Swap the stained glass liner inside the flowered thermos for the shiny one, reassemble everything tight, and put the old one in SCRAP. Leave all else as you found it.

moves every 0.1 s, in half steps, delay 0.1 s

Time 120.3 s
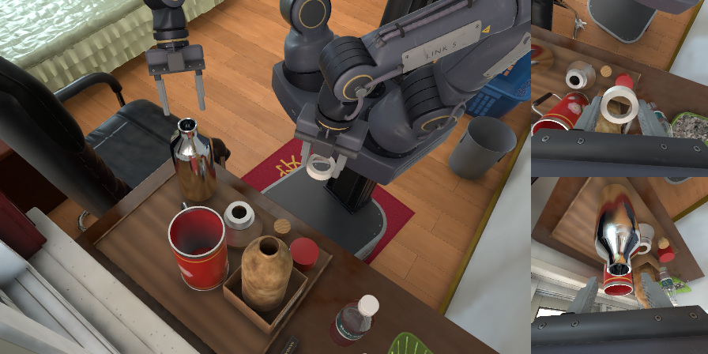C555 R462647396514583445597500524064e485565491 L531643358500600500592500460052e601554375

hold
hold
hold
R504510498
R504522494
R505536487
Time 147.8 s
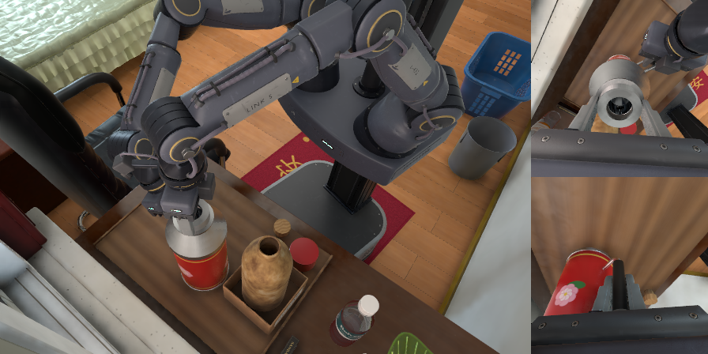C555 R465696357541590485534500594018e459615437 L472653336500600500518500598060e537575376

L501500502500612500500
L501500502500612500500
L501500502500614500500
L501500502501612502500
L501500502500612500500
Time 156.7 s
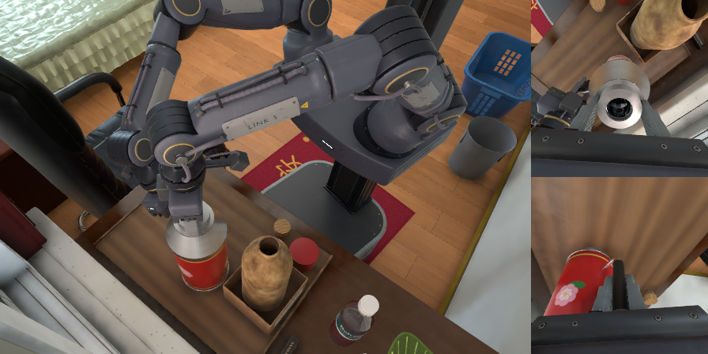C555 R465696357541590485534500594018e459615437 L472654336500600500502500400060e546577360

L503498501500584500500
L501498502500568500500
L501498502500560500500
L503498501500558500500
L503498501500558500500
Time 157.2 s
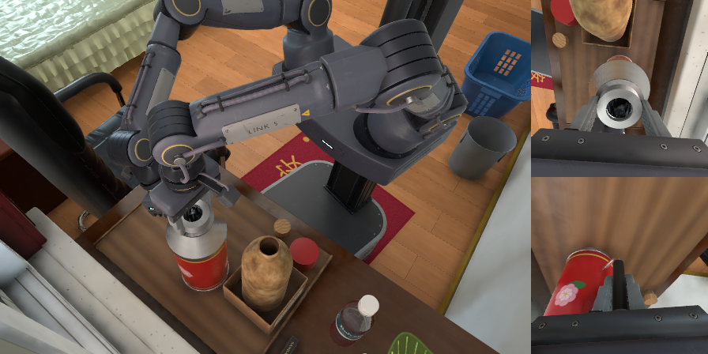C555 R465696357541590485534500594018e459615437 L472654336500600500434500425060e547579356

L503498501500556500500
L501498502500556500500
L501498502500558500500
L503498501500558500500
L503498501500558500500
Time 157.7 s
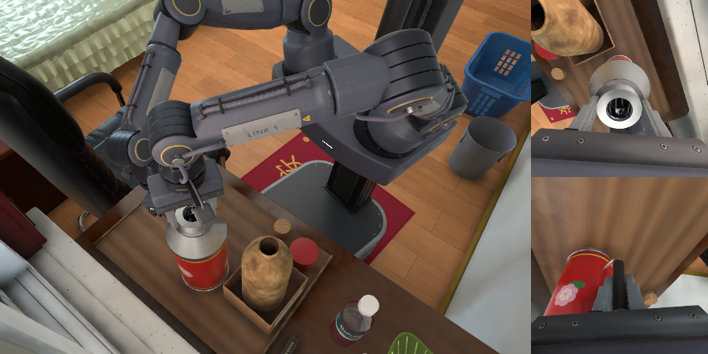C555 R465696357541590485534500594018e459615437 L472654336500600500405500468060e548580353

L503496501500558500500
L501496502500556500500
R503498501500500500500 L503498501500498500500
hold
hold
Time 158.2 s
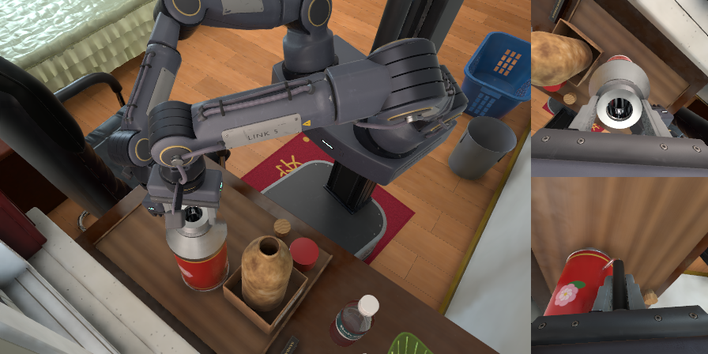C555 R465696357541590485534500594018e459615437 L472655336500600500400500504060e548582351

hold
hold
L501498502500512500500
L501498502500526500500
R501498502 L501498502500530500500
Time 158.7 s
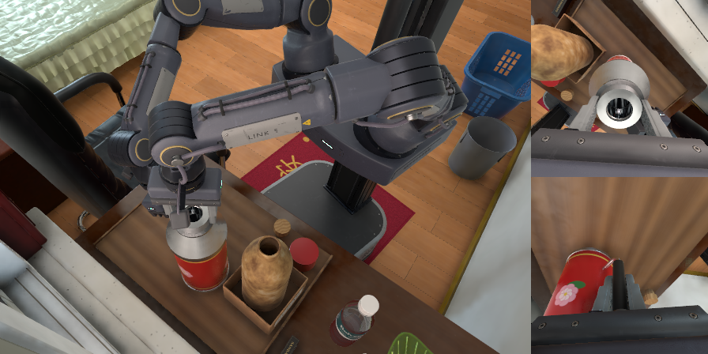C555 R465696357541590485535500594018e459615437 L472655336500600500400500504060e548581351

L502498504500524500500
L502498504500520500500
L502498504500520500500
L504498503500516500500
L504498503500512500500
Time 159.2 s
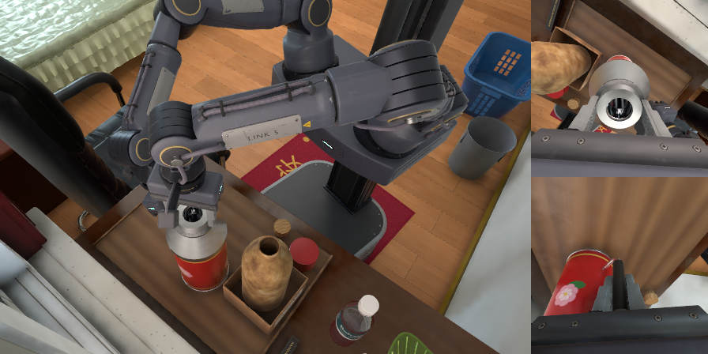C555 R465696357541590485535500594018e459615438 L472655336500600500402500521060e549582351

L502498504500510500500
L502498504500512500500
L504498503500514500500
L504498503500514500500
R501498502500500500500 L501498502500500500500
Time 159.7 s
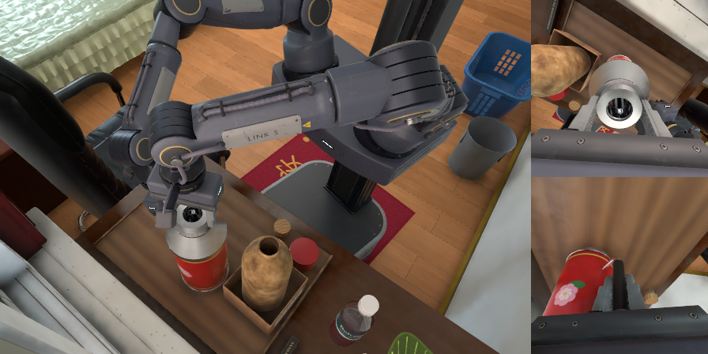C555 R465696357541590485535500594018e459614438 L472655336500600500403500523060e549582350

hold
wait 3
L503498501500504500500
L503498501500510500500
L503498501500512500500
hold
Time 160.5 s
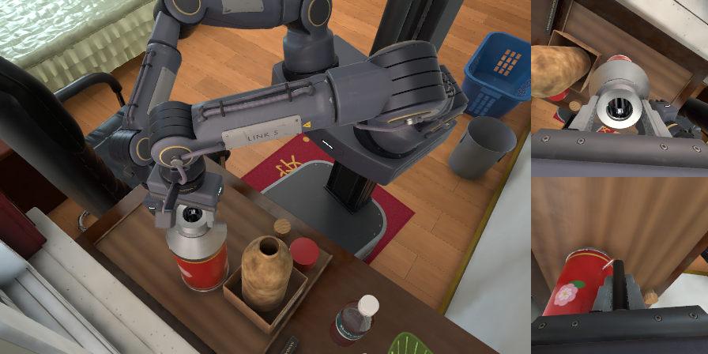C555 R465696357541590485536500593018e459614438 L472655336500600500403500524060e549582350

hold
L502498504500504500500
L502498504500500500513
hold
hold
hold
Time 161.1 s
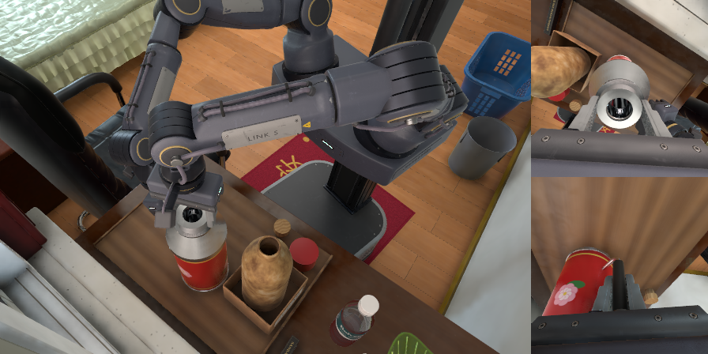C555 R465696357541590485535500594018e459614438 L472655336500600500403500524060e549582350

hold
hold
L502496499
L503482501
L504466503500498500484
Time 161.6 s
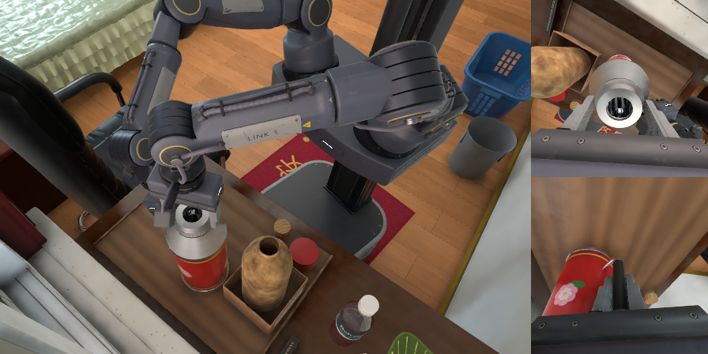C555 R465696357541590485535500594018e459614438 L472654336500600500403500525073e549582350

L510456515500494500500
L520460528500488500500
L541480551500480500500
L558502567500476500500
L573514576500472500500
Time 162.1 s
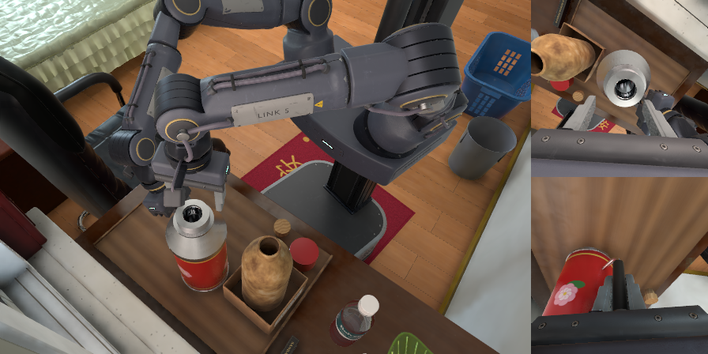C555 R465696357541590485535500594018e459614438 L476646341500600500401500517062e554576353

L580516572500472500500
L589516563500470500500
L595518549502470499500
L603524532502472499500
L603534518502472499500
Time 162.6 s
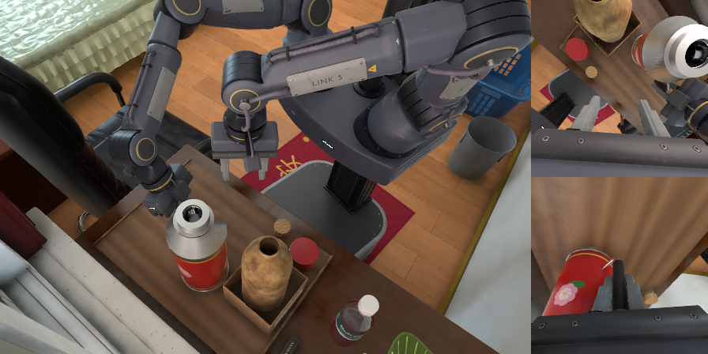C555 R465696357541590485535500594018e459615438 L497651358499600500400499491057e571564359

L587556509499470498500
L567578505499470498500
L542594504502472499500
L523604502502472499500
L512610501500472500500
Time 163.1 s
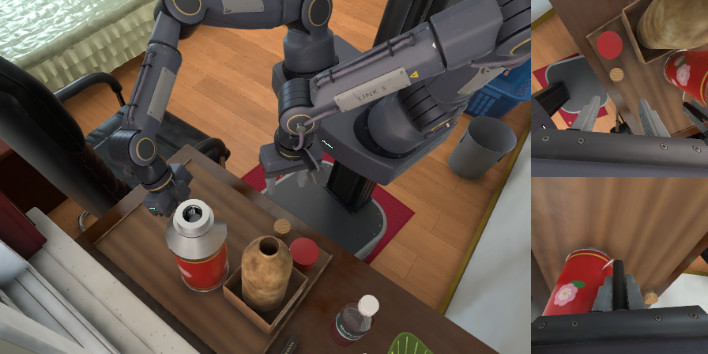C555 R465696357541590485535500594018e459615438 L517667361500600500406500465057e580561361

L505606502498472501500
L502600504500472500500
L501590502500476500500
L500568500498482501500
L501548502498488501500
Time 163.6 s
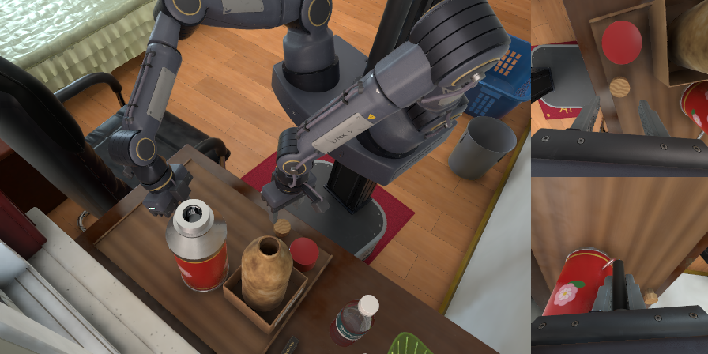C555 R465696357541590485535500594018e459615438 L519695361500600500418500443057e561570355

L501522502500494500500
L501506502500498500500
hold
hold
L503510501
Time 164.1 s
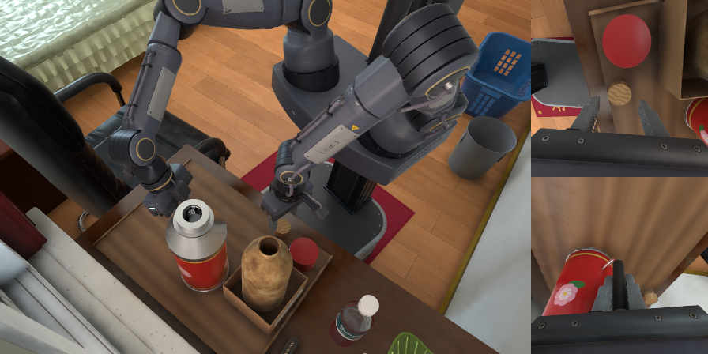C555 R465696357541590485535500594018e459615438 L519701361500600500421500438057e555573356

L503524501
L501538502
L500542500
L503538501
L503528501
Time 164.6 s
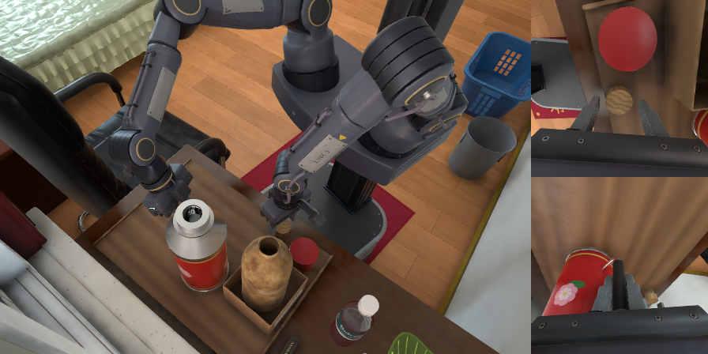C555 R465696357541590485535500594018e459615438 L518710360500600500421500438057e549578355

hold
L500502500
hold
L503500501500502500470
hold
hold
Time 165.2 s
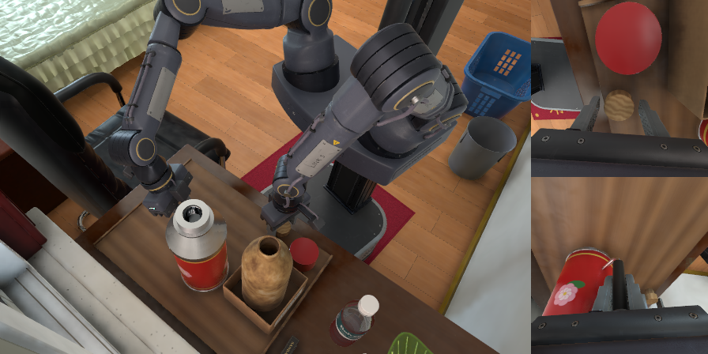C555 R465696357541590485535500594018e459615438 L519712360500600500421500439057e546580355

hold
hold
hold
hold
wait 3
L501480502500498500500
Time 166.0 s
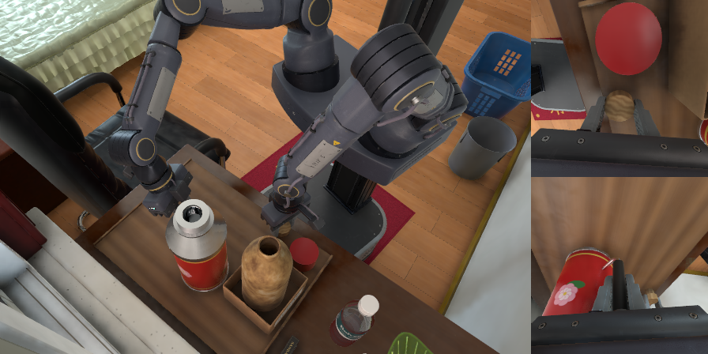C555 R465696357541590485535500594018e459615438 L519712360500600500421500439040e546580355

L501458502500494500500
L501432502500488500500
L501412502500480500500
L501394502500476500500
L501390502500476500500
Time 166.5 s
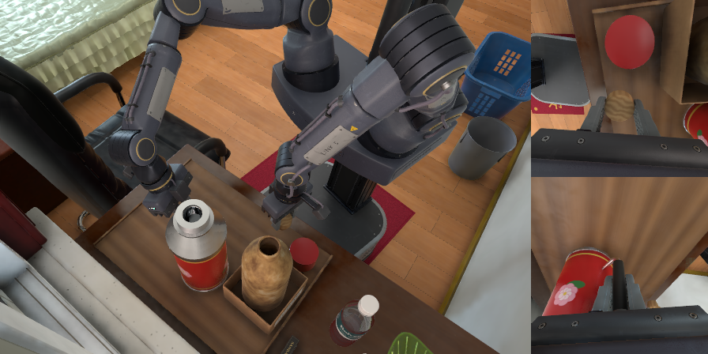C555 R465696357541590485535500594018e459615438 L519700360500600500426500432040e556572356

L503390501500476500500
L501388502500474500500
L498386501500474500500
L497388499502476499500
L488392493502476499500
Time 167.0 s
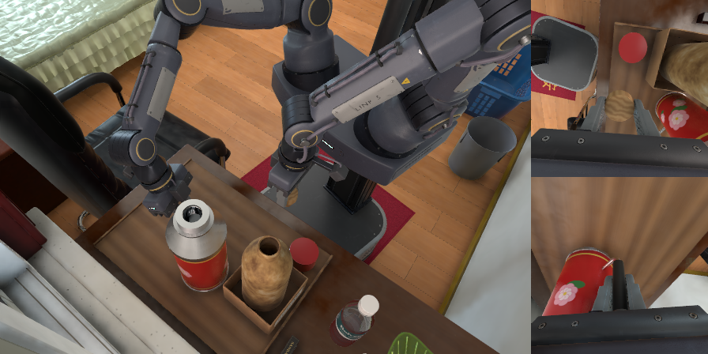C555 R465696357541590485535500594018e459615438 L519670360499600500444499417040e578560364

L474398488500476500500
L453408476500474500500
L435422467500474500500
L422446458499476498500
L410464453499476498500
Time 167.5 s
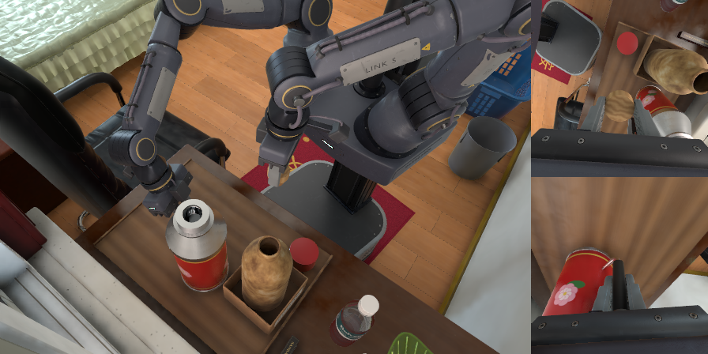C555 R465696357541590485535500594018e459615438 L509645356500600500464500407040e582558367

L404478449498474501500
L401486448499474503500
L404488449498476501500
L409492451498476501500
L425502461499480503500
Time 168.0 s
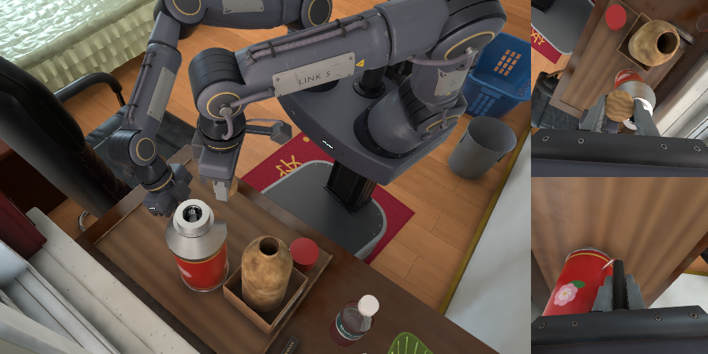C555 R465696357541590485535500594018e459615438 L485639342500600500486500401040e559567363

L446514473499484503500
L472520485500488500500
L491520495
L500512500498498501500
hold
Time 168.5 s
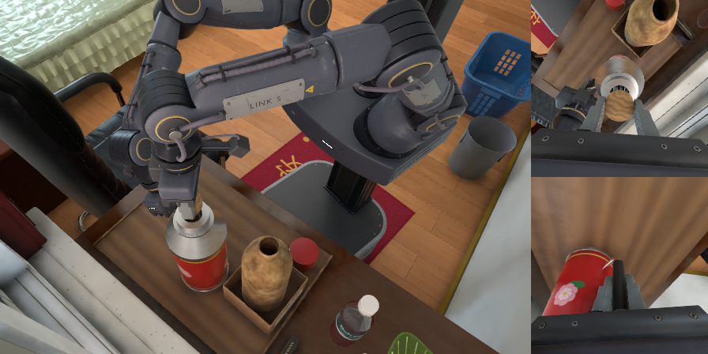C555 R465696357541590485535500594018e459614438 L472642336500600500499500400040e546576361

L503498501
hold
hold
L501504502
L501508502
L501510502
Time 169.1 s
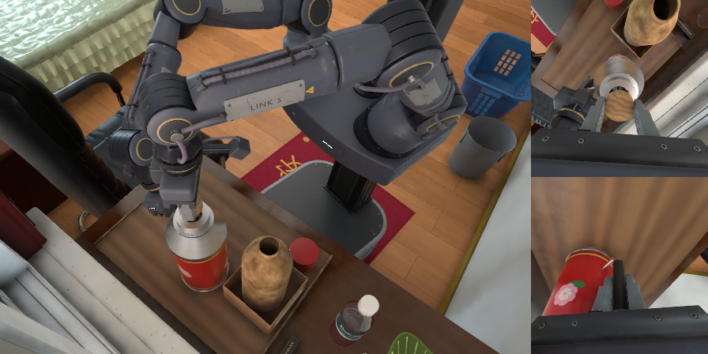C555 R465696357541590485535500594018e459615438 L472643336500600500499500400040e547575361

L503510501
L504510503
L503510501
L501508502
L501510502
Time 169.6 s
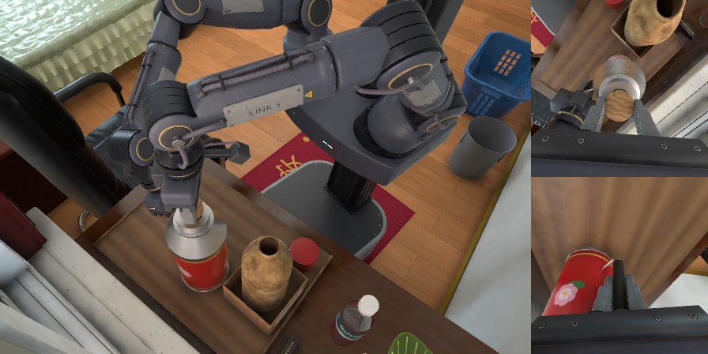C555 R465696357541590485535500594018e459615438 L472646336500600500499500400040e546576361

L503510501
L503512501
L503514501
L503518501
L504520498
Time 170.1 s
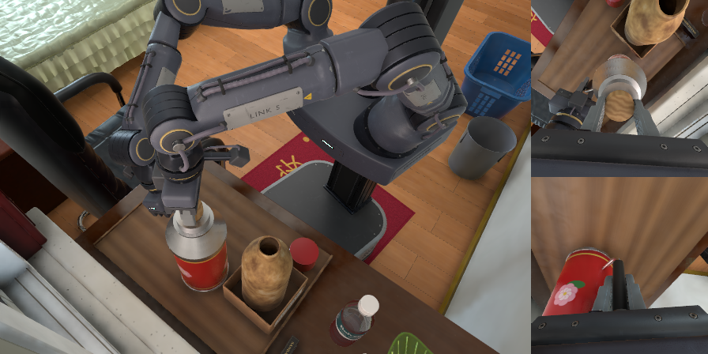C555 R465696357541590485535500594018e459615438 L472648336500600500499500400040e546576360

L504520498
L502520499
L503520501
L503526501
L503530501
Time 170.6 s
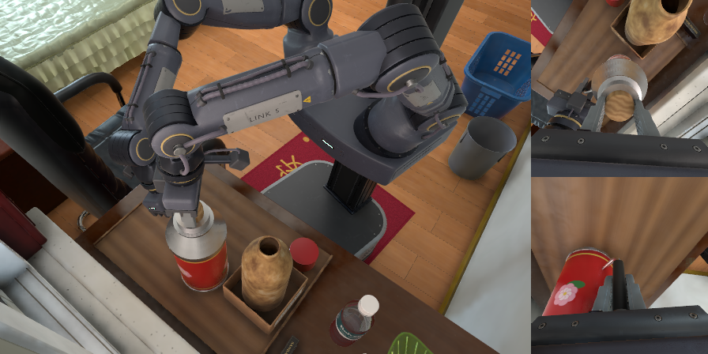C555 R465696357541590485535500594018e459615437 L472649336500600500499500400040e546577360

L503534501
L504538500
L504540500
R500500500 L502500499
L502500499501500497500
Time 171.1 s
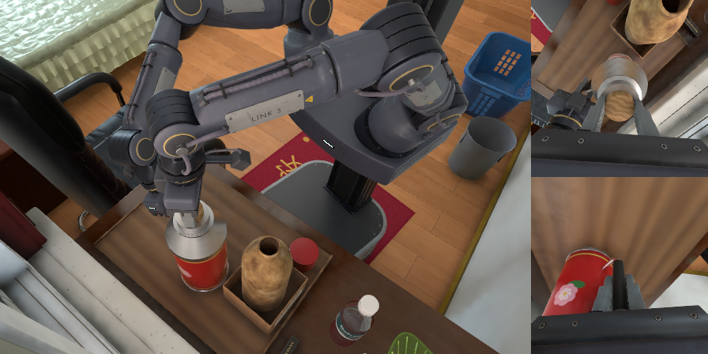C555 R465696357541590485535500594018e459615437 L472650336498600500499500400040e546576360

hold
L504500503
hold
hold
L504498503
L504496503
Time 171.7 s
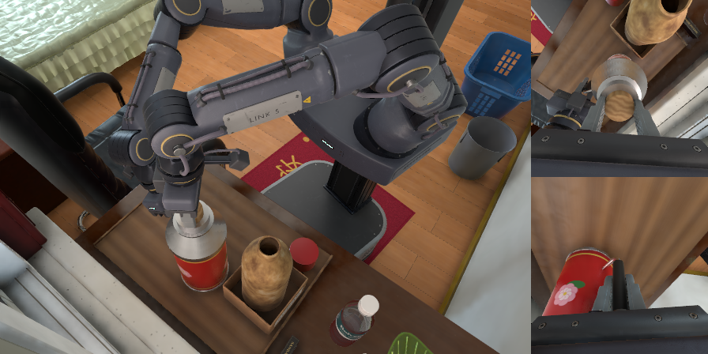C555 R465696357541590485535500594018e459615438 L472649336499600500499500400040e546577360

hold
hold
L503496501500500500513
hold
hold
hold
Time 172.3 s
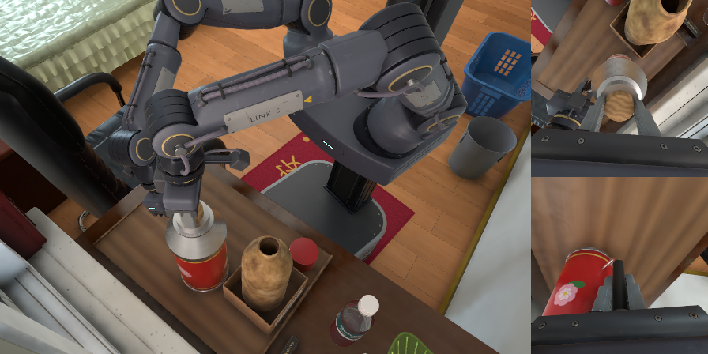C555 R465696357541590485535500594018e459615438 L472649336499600500499500400050e546576360

L503490501
L503472501
L511460504500498500533
L528462506500494500500
L553478507500490500500
